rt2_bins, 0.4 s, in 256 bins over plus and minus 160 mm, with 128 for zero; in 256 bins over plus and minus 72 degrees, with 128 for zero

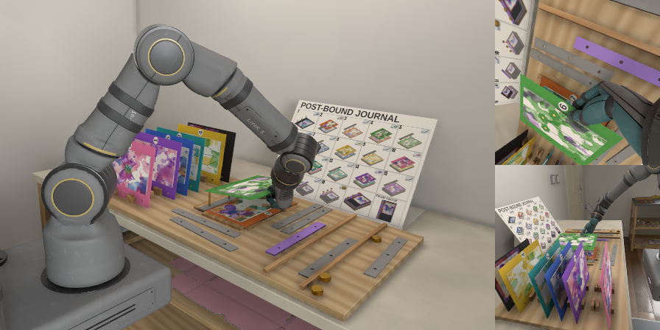R 489 -88 920, 45 87 -20, 6 -25 -97, 0, tips 14 37 104, 18 45 105, 4 43 105. Base. Camera -280 -631 1254, 75 60 -28, 64 -77 5

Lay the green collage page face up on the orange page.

0 128 136 126 128 128 129 255 128 128 128 128 128 128 128 128 128 128 128 128
